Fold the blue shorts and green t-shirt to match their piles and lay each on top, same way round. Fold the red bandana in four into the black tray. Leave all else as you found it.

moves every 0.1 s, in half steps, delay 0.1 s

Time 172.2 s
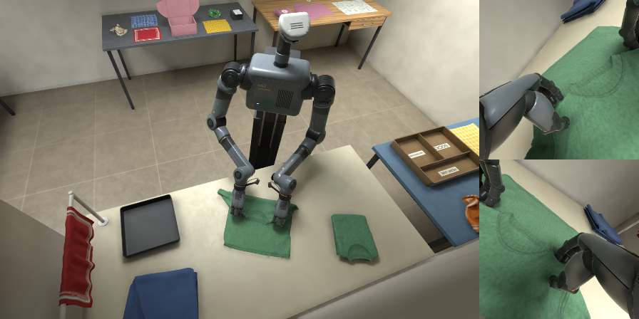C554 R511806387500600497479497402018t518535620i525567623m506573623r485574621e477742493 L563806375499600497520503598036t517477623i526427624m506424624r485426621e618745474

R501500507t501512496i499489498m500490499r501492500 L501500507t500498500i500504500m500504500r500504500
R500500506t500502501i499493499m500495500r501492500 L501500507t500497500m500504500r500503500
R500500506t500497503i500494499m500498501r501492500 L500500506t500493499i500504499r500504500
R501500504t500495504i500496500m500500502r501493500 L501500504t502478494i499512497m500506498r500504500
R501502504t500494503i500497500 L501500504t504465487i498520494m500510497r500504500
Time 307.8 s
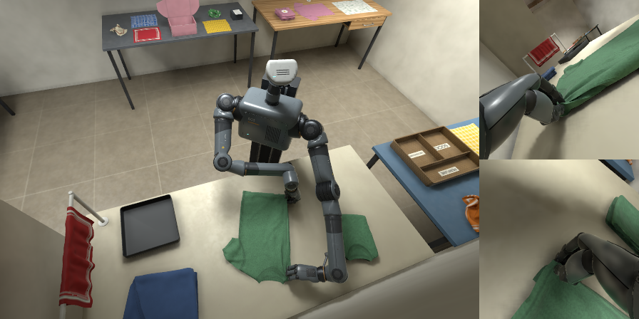C554 R580805405463593502593537496000t517546620i525560625m506559625r487552621e488742421 L574805306456590502590544496000t519453620i525438626m506441625r487449621e609735378

hold
hold
R501498501500500497500 L501500501499500496500
R503498500500500494500t504523488i498479491m500488495r500502500 L503498500499500493500t503478488i498523490m500511494r500498500
R503498500500500492500t501506497i499491496m500496497r499507500 L503498500499500490500t500496498i499511496m500503497r499493500
R503498500500500489500t500488502i500502499m500504499r499508499 L503498500499500487500t498514503i500500499m500496499r499489500
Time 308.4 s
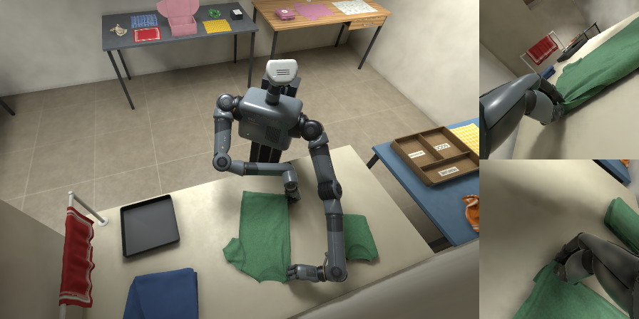C554 R581804405467594502594533496000t517545621i525560625m506559625r487554621e487743422 L575805306461592502592539495000t519454620i525438626m506441625r487447621e614737381

R503498500499500487500t499483503i500505499m500506499r499508499 L504500501500500486500t498518503i500497499m500494499r499492499
R504498501499500487500t499481503i501506500m500507500r499508500 L504498501500500486500t498520504i501495500m500494500r499492500
R506500500500500489500t499488502m500504500 L504498501499500487500t499512502
R506500500500500489500t500496500r500504501 L504498501499500487500t500504501i500498500
R506500500500500489500t500495500i501506500m500506500r499508500 L506500500499500487500t500505500i501494500m500494500r499493500
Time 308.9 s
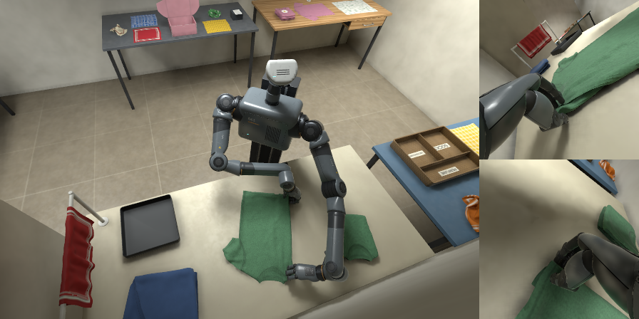C554 R582804405478597501597522495023t516526624i525566625m506566624r486565621e483745424 L577805306474596501596526495023t516474624i525435625m506434625r486435621e619738384

R506500500500500489500t500492500i501509500m500509500r499510500 L506500500499500487500t500508500i501490500m500491500r499490500
R506500500499500490500t500492500r499509500 L506500500500500489500r499491500
R506500500499500490500 L506500500500500489500m500495500e511490500
R507502501500500492500 L506498500499500490500
R507502501500500492500 L506498500499500490500
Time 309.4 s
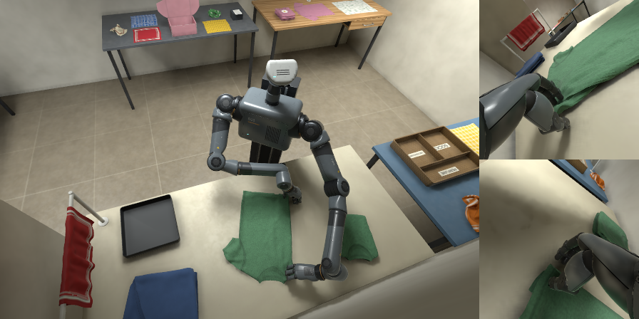C554 R584805405487599500599513495039t516519623i526575625m506575624r485575621e480747426 L579805306485599500599515495040t516481624i526425625m506425625r485425621e623736384

R506500500500500492500 L506500500500500492500
R503500500500500494500 L504500499500500494500
hold
hold
R511500500500500497500 L511500503500500497500
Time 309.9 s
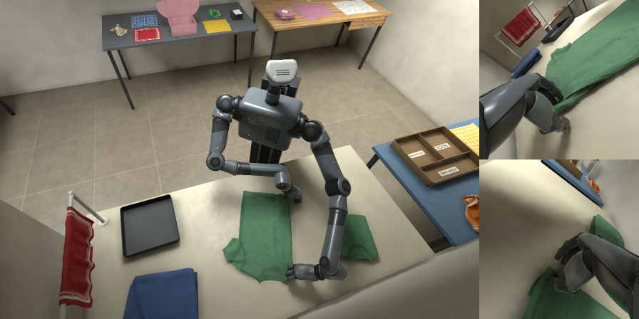C554 R585805405491600500600509495040t516518623i526575625m506575624r485575621e479748427 L580805305489599500599511495040t516481624i526425625m506425625r485425621e623736384

R523500500 L521498501500500494500
R525498500500500494500 L524498501500500494500
R523494500499500493500 L523494500500500492500
R514482500500500492500 L516480501500500489500
R506468500500500492500 L506468500499500490500
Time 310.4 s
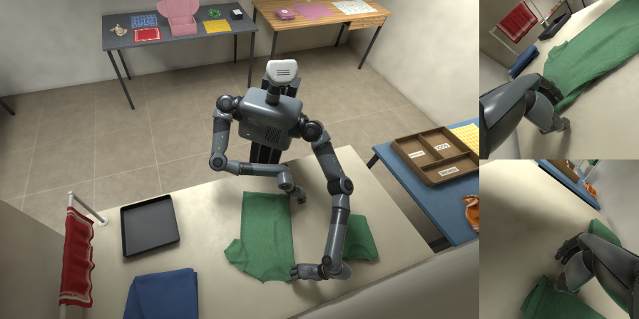C554 R591803405497600500600503496040t516518623i526575625m506575624r485575621e482749427 L586802306496600500600504495040t516481624i526425625m506425625r485425621e626734385

R501462501500500494500 L501464501499500493500
R499464501500500497500 L499464501501500496500
R494466500 L497466500
R489468500 L493468499500500500500
R483468500 L489470500
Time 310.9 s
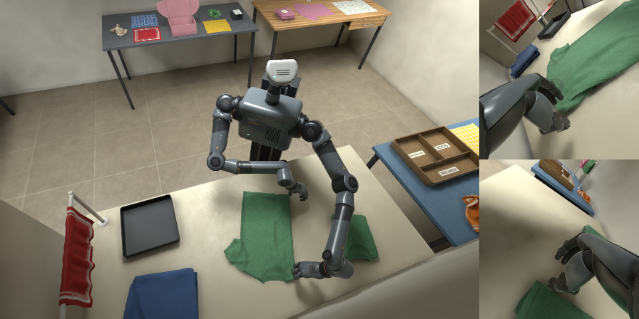C554 R590793405500600500600500496040t516518623i526575625m506575624r485575621e479747426 L585793306500600500600500495040t516481624i526425625m506425625r485425621e630731385

R480468500 L484468502
R476470502 L480468503
R472474500 L479472502
R476480502 L482478499
R483486500 L486486500
